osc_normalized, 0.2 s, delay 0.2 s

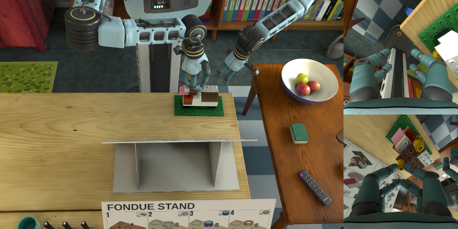R 386 31 171, 18 11 -98, -53 85 0, 9, tips 19 -12 130, 19 13 130, -19 5 127, -19 -5 128. L 285 195 80, -18 -12 -98, 53 -85 0, 40, tips 19 28 131, 19 -28 131, -19 -28 131, -19 28 131. Base. Camera 1024 -238 1001, -54 16 -83, 23 97 4

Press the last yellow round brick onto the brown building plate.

[0.003, -0.006, -0.009, 0.000, 0.000, 0.000, 1.00, 0.000, 0.000, 0.000, 0.000, 0.000, 0.000, 0.000, 0.000, 0.000, 0.000, 0.000, 0.000, 0.000, 0.000, 0.000, 0.000, 0.000, 0.000, 0.29, 0.000, 0.000, 0.000, 0.000, 0.000, 0.000, 0.000, 0.000, 0.000, 0.000, 0.000, 0.000, 0.000, 0.000, 0.000]
